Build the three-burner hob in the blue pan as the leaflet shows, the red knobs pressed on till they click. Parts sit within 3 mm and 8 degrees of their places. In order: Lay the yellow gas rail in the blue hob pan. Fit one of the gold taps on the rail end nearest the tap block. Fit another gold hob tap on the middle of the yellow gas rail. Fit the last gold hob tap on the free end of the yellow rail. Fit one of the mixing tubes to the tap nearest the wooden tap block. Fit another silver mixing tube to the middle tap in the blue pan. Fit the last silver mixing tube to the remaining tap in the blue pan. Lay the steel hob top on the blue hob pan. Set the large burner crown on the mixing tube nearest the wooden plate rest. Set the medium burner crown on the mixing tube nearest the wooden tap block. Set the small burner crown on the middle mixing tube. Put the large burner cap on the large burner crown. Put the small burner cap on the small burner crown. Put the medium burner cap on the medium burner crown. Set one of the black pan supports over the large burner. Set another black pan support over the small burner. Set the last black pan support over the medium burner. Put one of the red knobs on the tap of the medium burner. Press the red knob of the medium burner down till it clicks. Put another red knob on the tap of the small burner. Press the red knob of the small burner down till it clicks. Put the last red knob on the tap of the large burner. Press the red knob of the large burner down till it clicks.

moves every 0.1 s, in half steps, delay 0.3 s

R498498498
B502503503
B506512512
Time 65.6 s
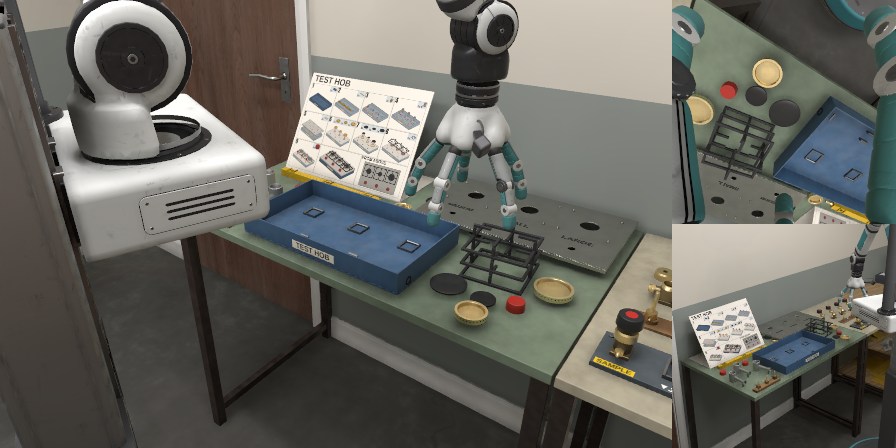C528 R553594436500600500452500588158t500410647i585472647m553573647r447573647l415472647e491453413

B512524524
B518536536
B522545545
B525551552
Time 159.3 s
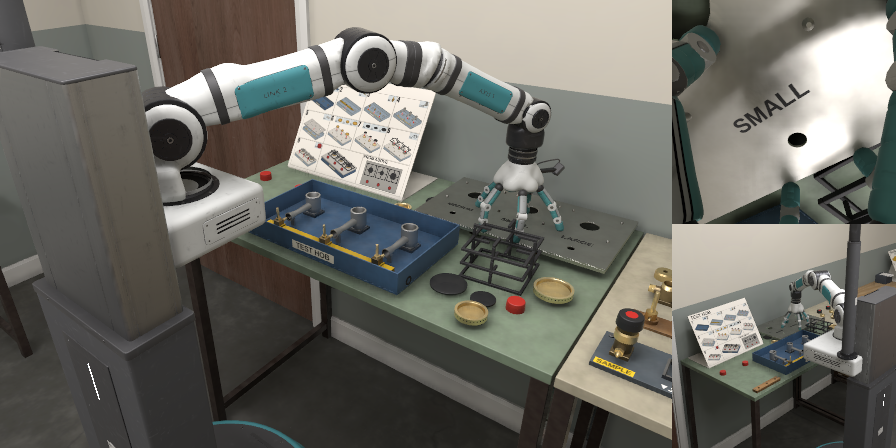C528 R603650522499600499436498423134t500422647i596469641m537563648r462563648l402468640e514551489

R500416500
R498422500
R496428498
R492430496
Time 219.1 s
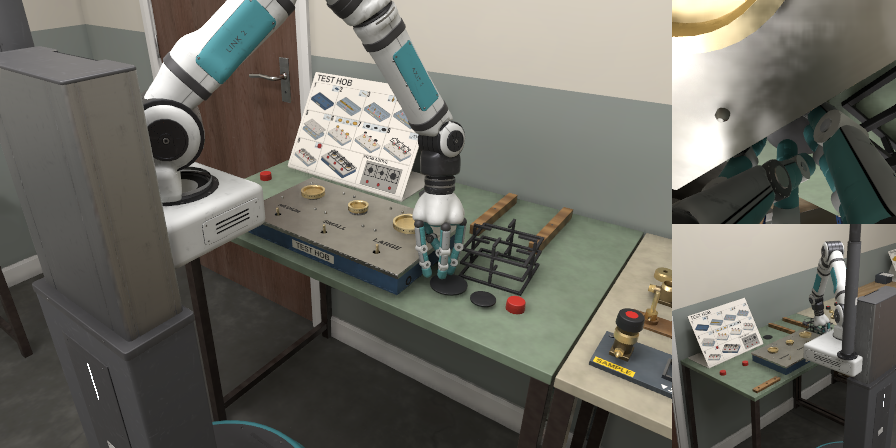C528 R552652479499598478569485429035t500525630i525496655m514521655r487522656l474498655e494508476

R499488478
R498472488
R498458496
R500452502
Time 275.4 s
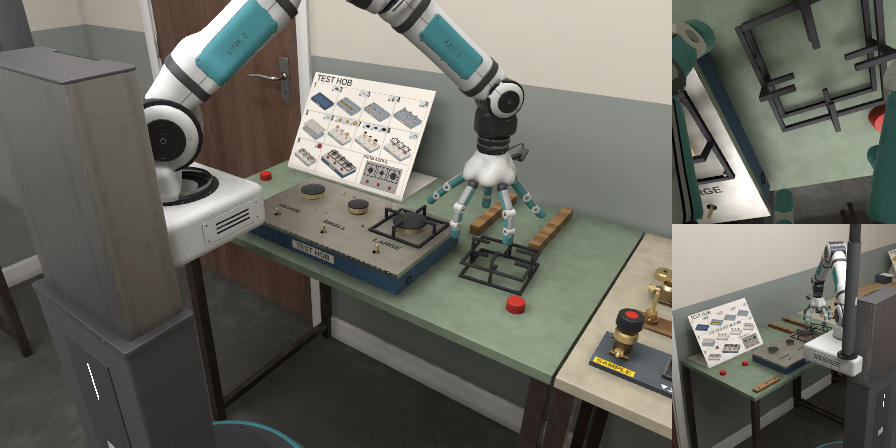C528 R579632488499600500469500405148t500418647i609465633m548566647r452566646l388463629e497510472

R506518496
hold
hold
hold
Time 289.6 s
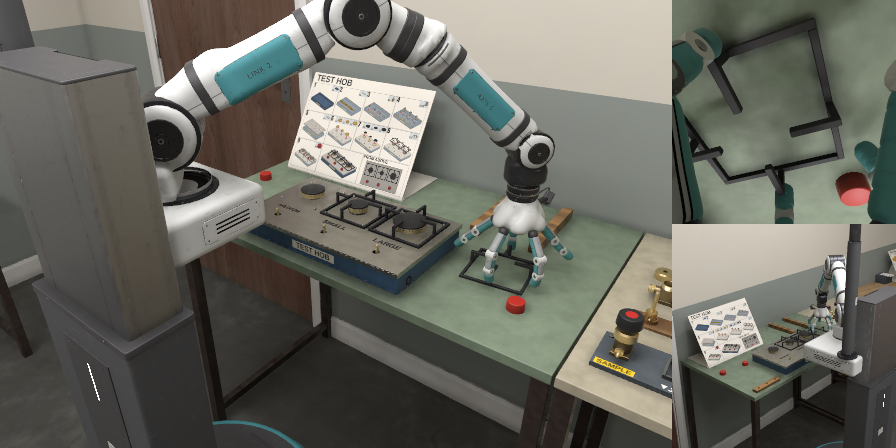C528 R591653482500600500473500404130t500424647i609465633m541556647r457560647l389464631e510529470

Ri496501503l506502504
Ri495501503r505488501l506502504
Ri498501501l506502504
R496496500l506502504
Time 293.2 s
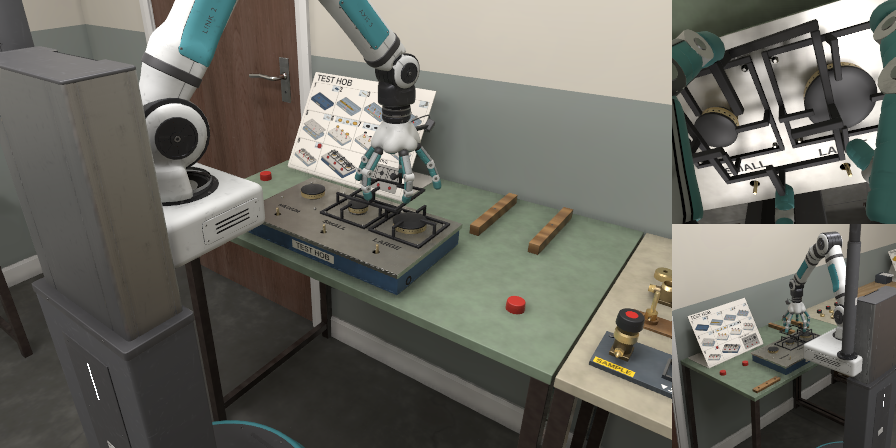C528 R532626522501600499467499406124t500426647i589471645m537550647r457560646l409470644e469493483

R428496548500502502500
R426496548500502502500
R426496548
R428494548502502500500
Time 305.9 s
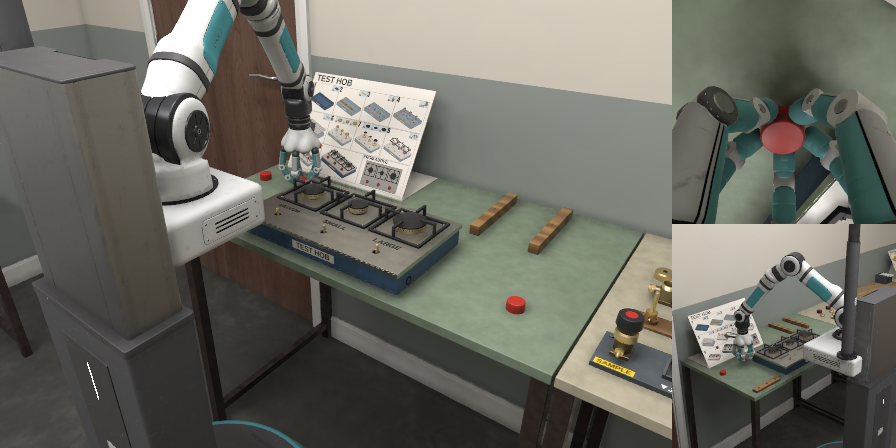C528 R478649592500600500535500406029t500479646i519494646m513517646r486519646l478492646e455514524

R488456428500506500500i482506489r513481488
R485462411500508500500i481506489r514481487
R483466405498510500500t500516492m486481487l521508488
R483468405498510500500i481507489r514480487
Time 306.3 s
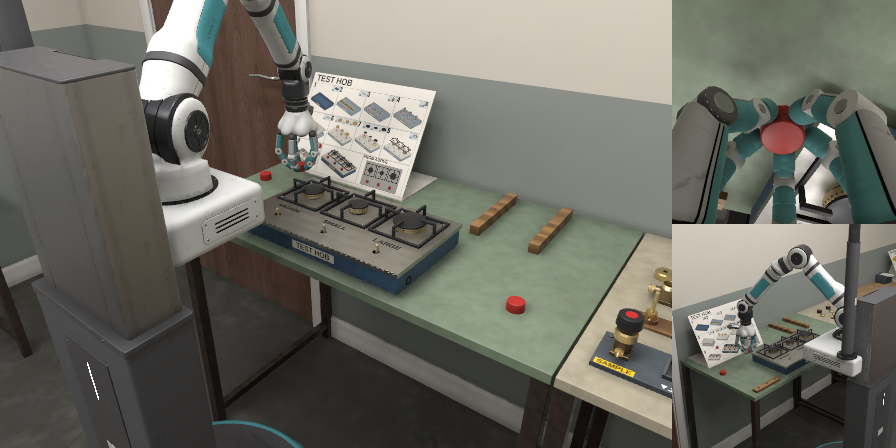C528 R477637586500600500533500406029t500479646i519494646m513517646r486519646l478492646e452504515

R483468405498510500500
R483468403500510502500
R483468403500508502500
R483468403498508500500
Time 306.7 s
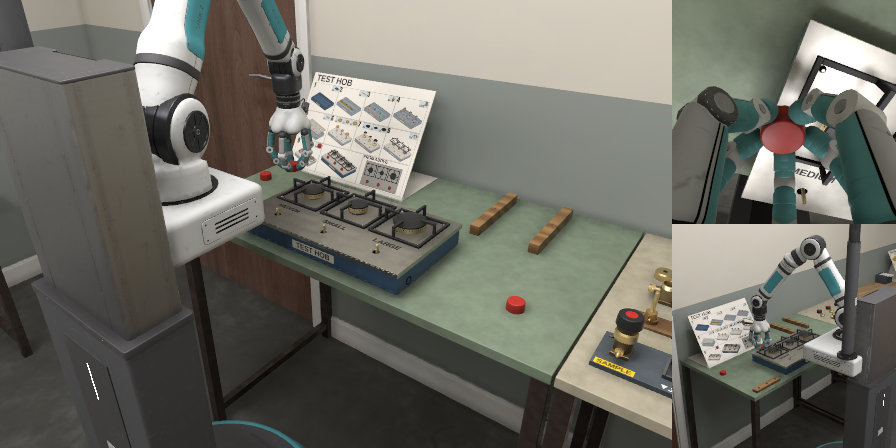C528 R474629567500600500526500404029t500479646i519494646m513517646r486520646l478492646e448493500

R485468405498510500500
R485474413498508500500
R486488426498506500500
R492508448498506500500
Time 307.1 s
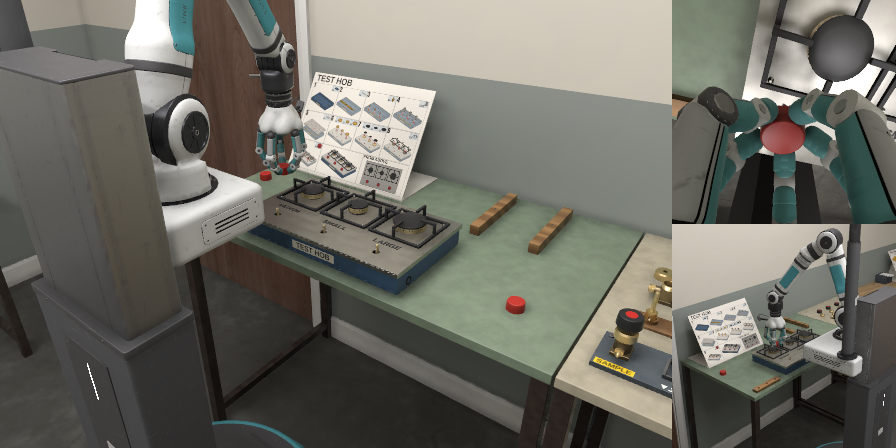C528 R470623549500600501521501402029t500479646i519494646m513517646r486520646l478492646e442485482

R499530474
R502532492
R502516500
R500502500
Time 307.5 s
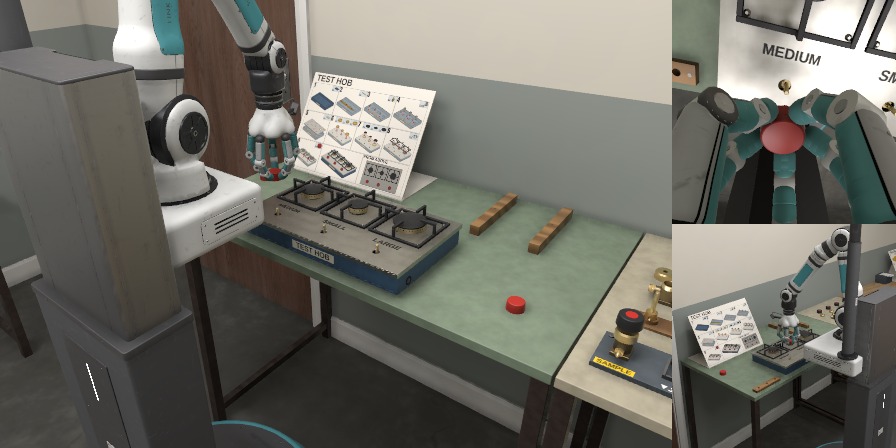C528 R467620530500600500514500401029t500479646i519494646m513517646r486520646l478492646e437482468

hold
hold
R502518496t500516491i482507489m485481486r514480486l521506488
R502536496
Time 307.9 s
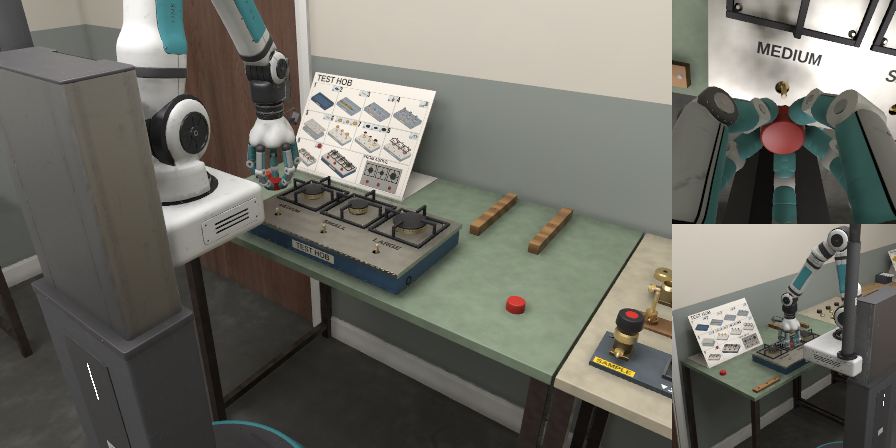C528 R467624530500600499514499401029t500479646i519494646m513517646r486520646l478492646e439483472

R502544498
R500540498
R500532496
R500522496
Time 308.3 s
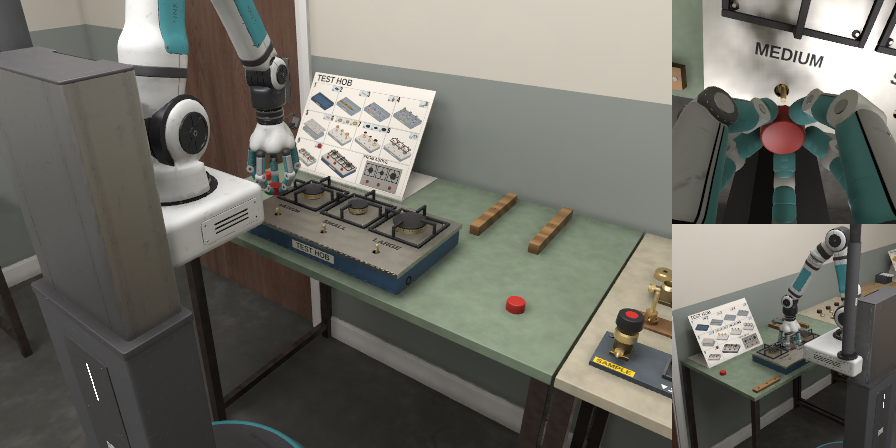C528 R467628529500600499514499401028t500479646i519494646m513517646r486519646l478492646e441484476

R500518496
R502516498
R502516498
R502514498
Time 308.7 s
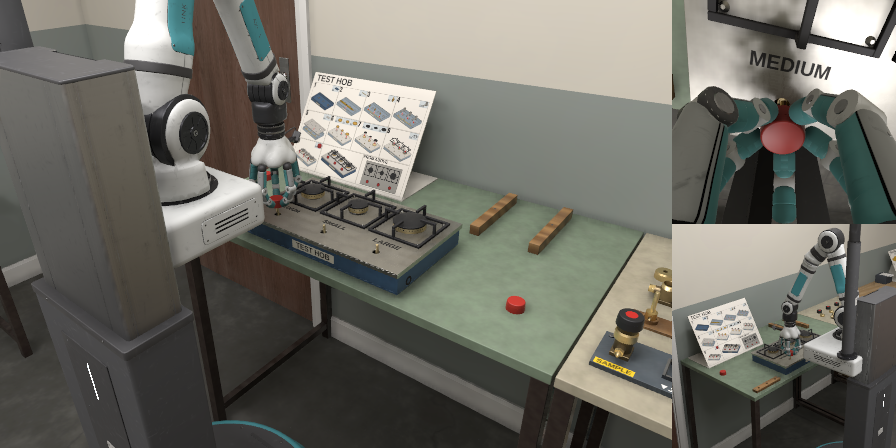C528 R467636529500600499514499401028t500479646i519494646m513517646r486519646l478492646e444486483

R500508498
R500502498
hold
Ri482506490l520508489
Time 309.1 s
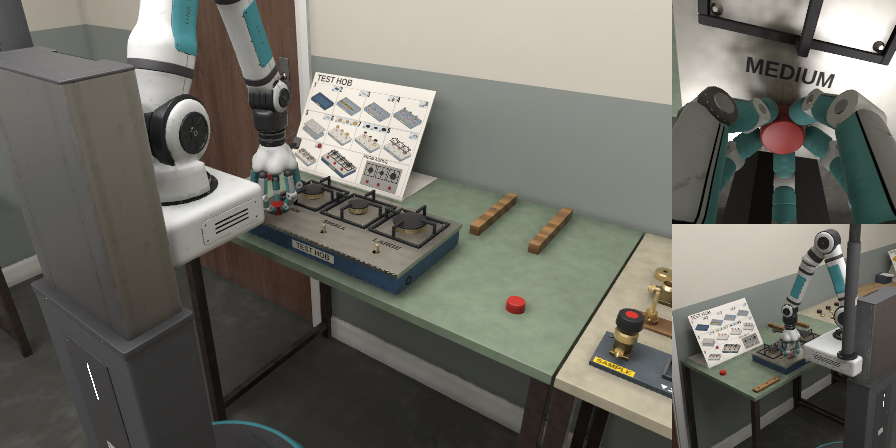C528 R467640529500600499514499401028t500479646i519494646m513517646r486519646l478492646e446487487

Rt500512494i486505493m489485490r511484490l516506492
Rt500504498i495502498m496495497r504494497l506502498
Rt500499500i501500500m500501500r499500500l500499500
hold
Rm500501500r500501500l500500499
Rt500499500i500500499l499500500
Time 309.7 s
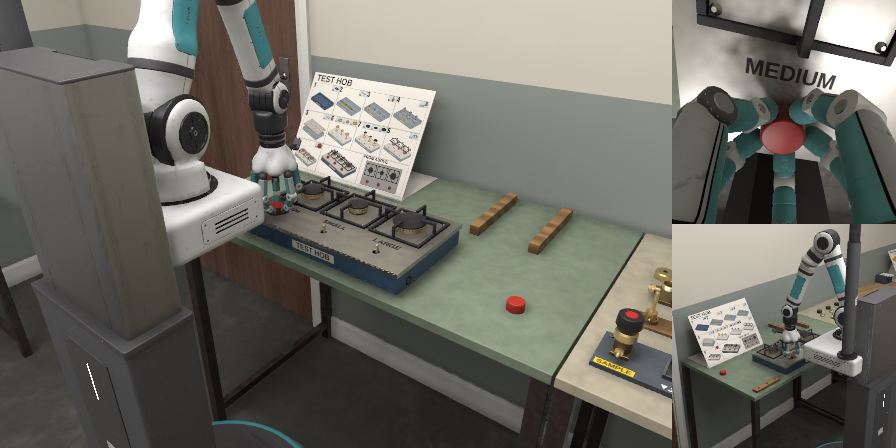C528 R467640529500600499514499401029t500479646i519494646m513517646r486519646l478492646e446487487

Rt500497500i503499500m502502500r499502500l497499500
Rt500492500i508497500m504506500r496505500l493498500
hold
Rt500496500m502504500r498502500l497500500
Rl500501500
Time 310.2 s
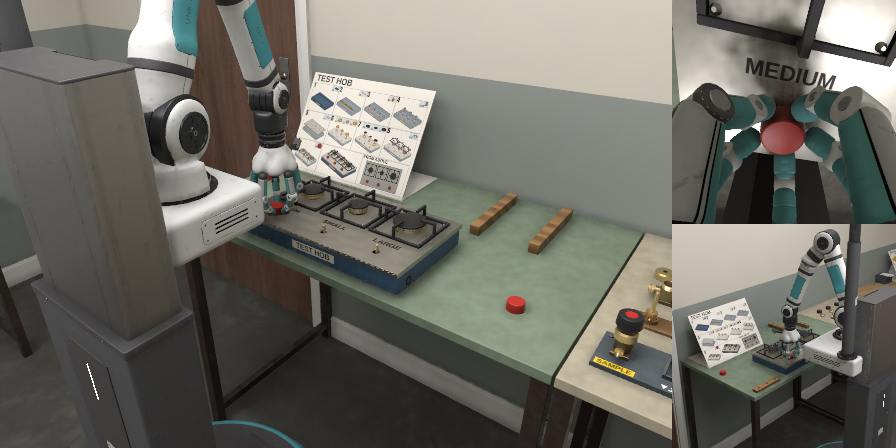C528 R467640529500600499514499401036t500475647i522493646m515520647r485522647l474491647e446487487

hold
hold
R500490498
R500482498t500502500m499498500r501498500l501500500
R498480496t500506500i496501501m497495500r503495500l505501500
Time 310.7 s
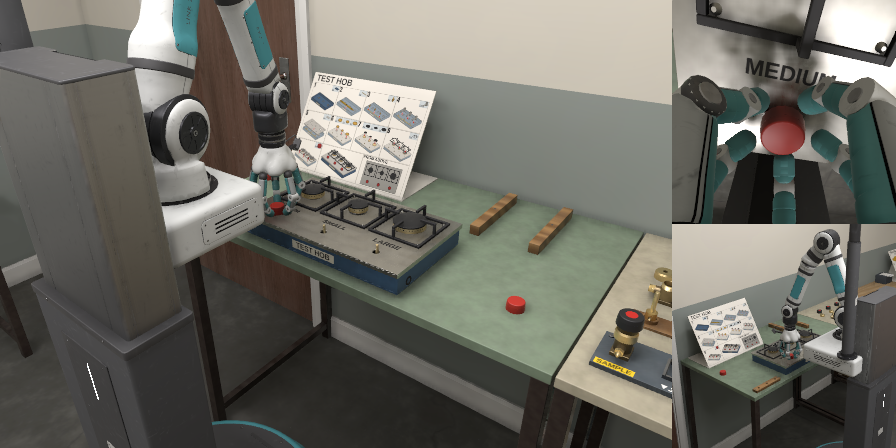C528 R467640529500600499514499401046t500469647i529490646m518525647r482525647l471491647e446487487

R498482496t500509500i493503501m495493500r505493500l508502500
R500484498t500510500i490503500m494491500r506491500l510503500
R500488498t500510500i489504500m493491500r507491500l511504500
R500492498t500505500i494502500m496495500r504495500l505502500
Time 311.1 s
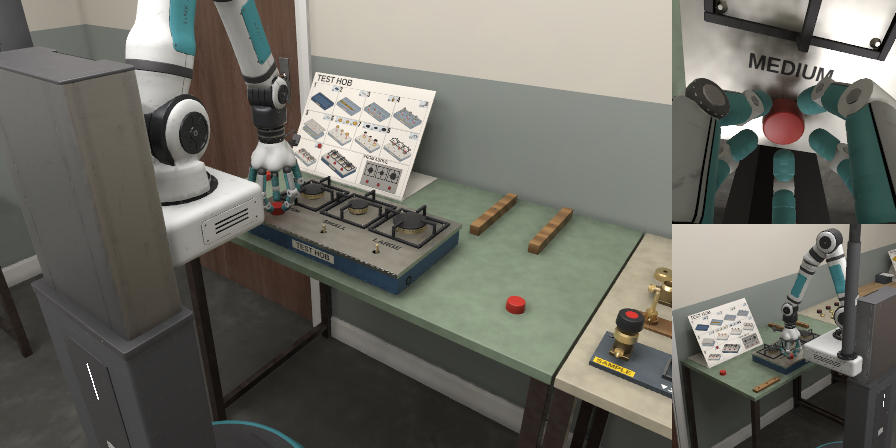C528 R467637529500600500514499401039t500473647i528491647m516522647r484522647l473491647e445486484

Rt500505499i494502499m497496499r504495499l505502499
Rt500504498i494502497m496495497r504495497l505502497
Rt500510495i486505492m491488492r509488492l514505492
Rt500500501i499500500m500499500r500500501l502501500
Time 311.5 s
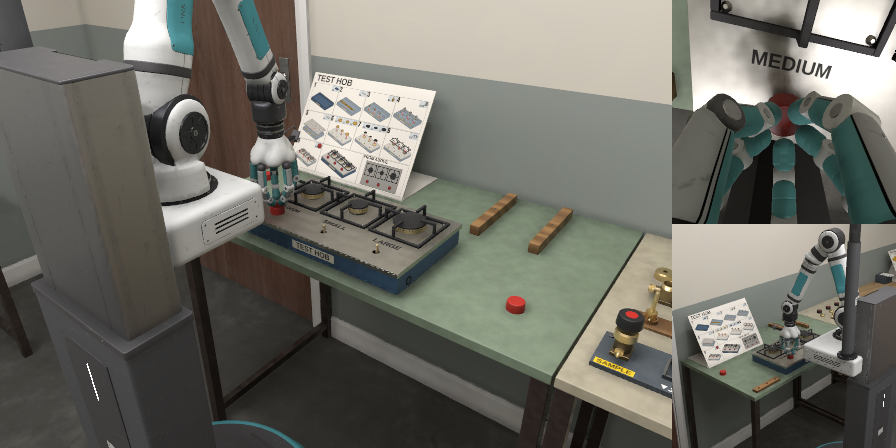C528 R467635529500600499514499401019t500483647i518494647m510514647r490514647l483494647e444485482

R500500496t500503498i495502497m496495497r504495497l505502497
R500508496t500499500i499500500m499499500r501499500l500500501
R500514498t500498501i502500502m501502501r498502501l498499502
R502518498m502503502
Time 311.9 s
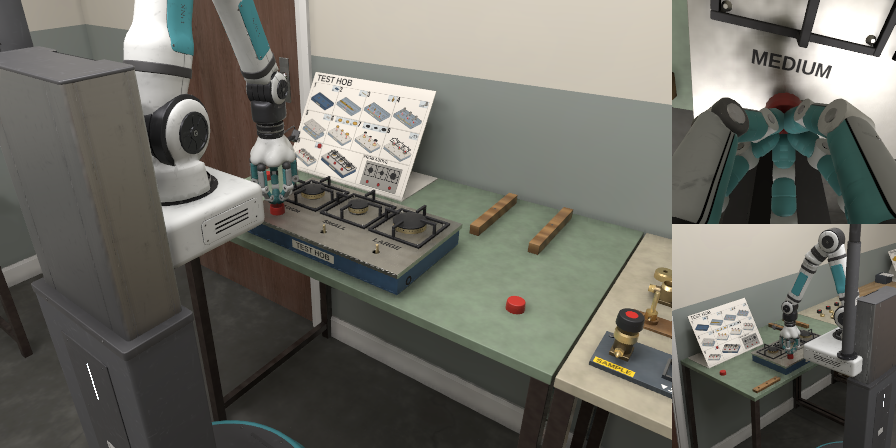C528 R467635529500600499514499401008t500488646i512496645m507509645r493509645l488496645e444485482

R502522498i501500501m501501501r499501501l499500501
R500530498t500502499i496501498m497496498r503496498l504501498
R500538496t500505497i492503495m495492495r506492495l509503495
Rt500506497i491503494m494491494r506491494l510503494
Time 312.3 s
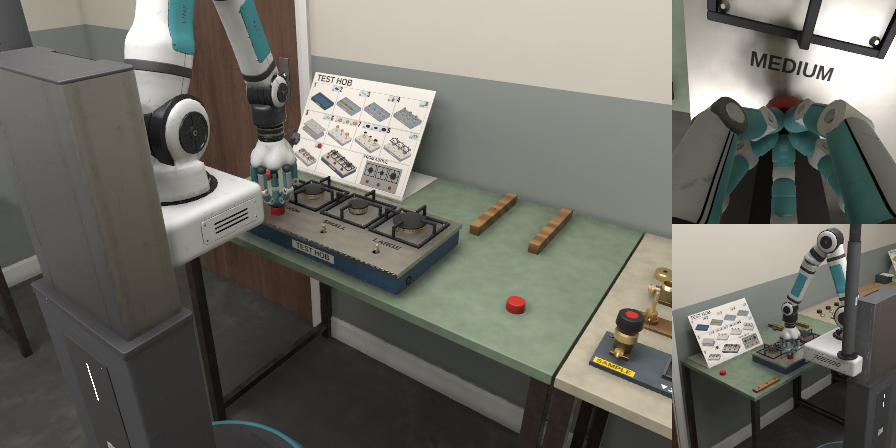C528 R467637529500600500514500401008t500488645i512496645m507510645r493510645l488496645e445486484

R500536494t500507496i489503493m493490493r507490493l511504493
Rt500510494i483505489m490486489r511486489l516505489
Rt500512493i480506486m488483486r512483486l519506486
Rt500514492i478507484m486481484r514481484l522507484
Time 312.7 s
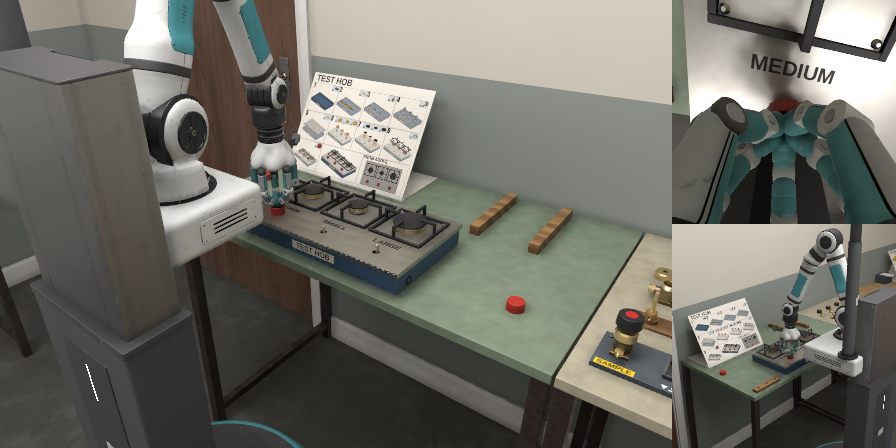C528 R467637530501600501514500401002t500491643i509497643m505507643r495507643l491497643e445486485

Rt500515491i477508483m485480483r515480483l523508483
R500528494
R500506494t500514491m486481483
R500480498t500513491i478507484m486482484r514482484l521507484
R498462512500498500500t500494504i505499504m503506504r497505504l495499504
R493456532500494500500t500495503i503500502m502503502r498503502l497499502
R488478564500490500500t500493503i506499502m504506502r496506502l494498502
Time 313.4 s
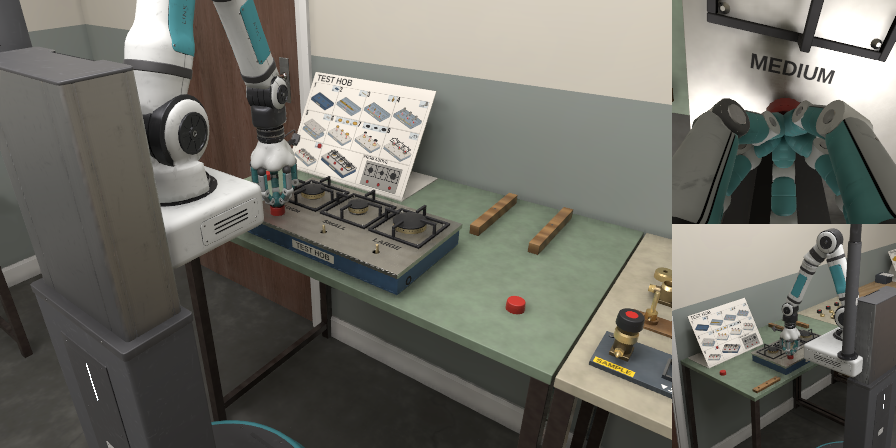C528 R467637529500600500514500401001t500491643i509497643m505506643r495506643l491497643e445486484

R483500589500488500500t500488501i511497501m507510501r493510501l489497501
R481514603500486502500t500485501i515495501m509513501r490513501l485495501
R481516605500486502500t500488500i513496501m508512501r492511501l487496501
R481516603500486500500i508497500m505507500r495507500
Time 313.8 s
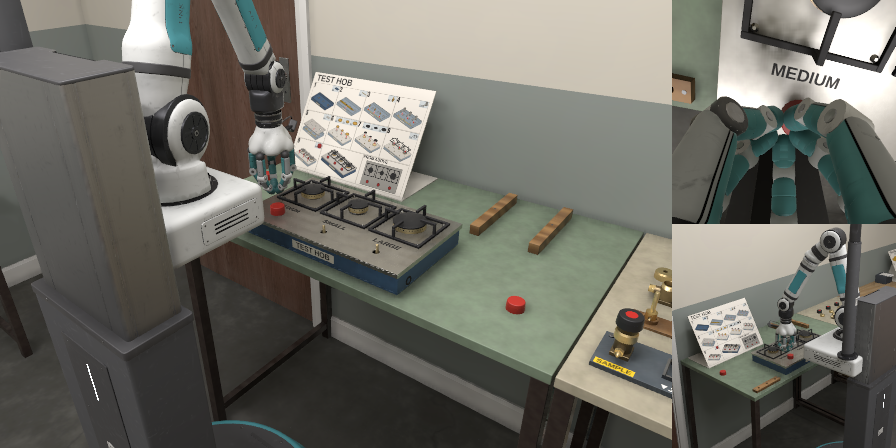C528 R465630537501600500518500402011t500486646i513496646m508510646r492510646l487496646e442485482

R481516603502484500500
R481516603502484500500
R479514603502486500500
R479514601502486500500
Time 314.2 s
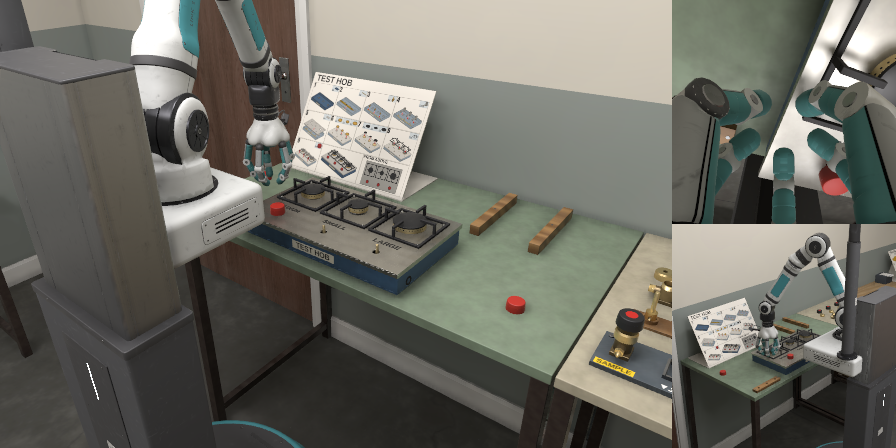C528 R461634560500600499528498404041t500471647i527491647m517523647r483523647l473491647e444492499

R481516601502486500500
R481516603502486502500
R481514603502484502500
R479514603502484500500
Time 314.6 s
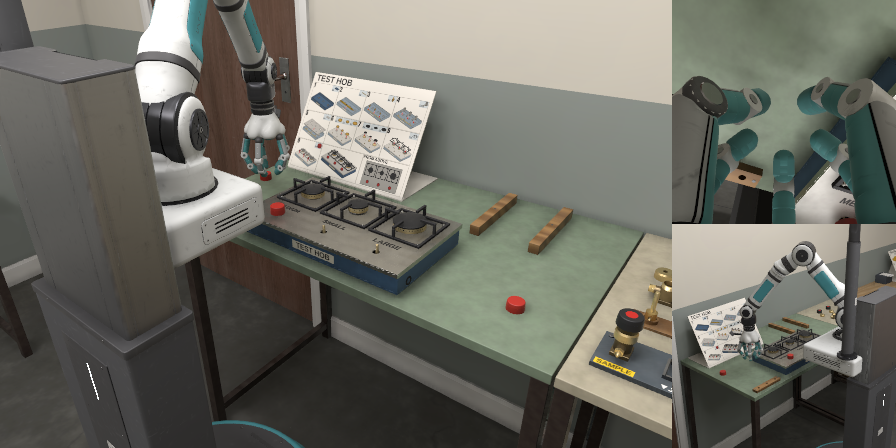C528 R456638583501600499539499408044t500470647i528491646m517524646r482524646l472491647e443501514

R481516595502486500500
R486524566502492500500
R493528534502496500500
R498518512
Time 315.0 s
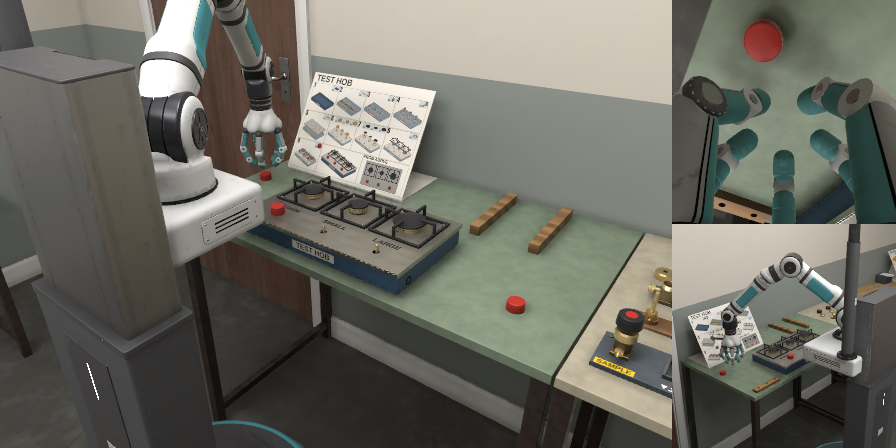C528 R452641607500600499549499413044t500470647i528491646m517524646r482524646l472491647e441515528

hold
hold
R500498496502500500500
hold
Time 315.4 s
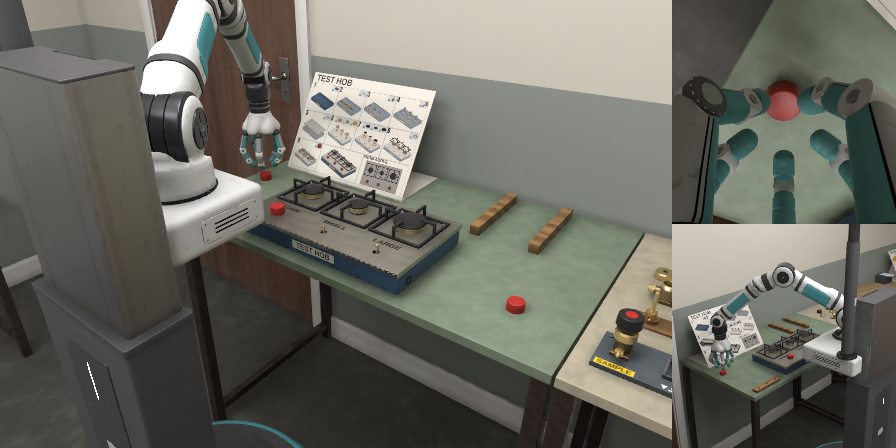C528 R449647617500600499553499415044t500470647i528491646m517524646r482524646l472491647e441524535

hold
R500512500
R500524502
R500530500
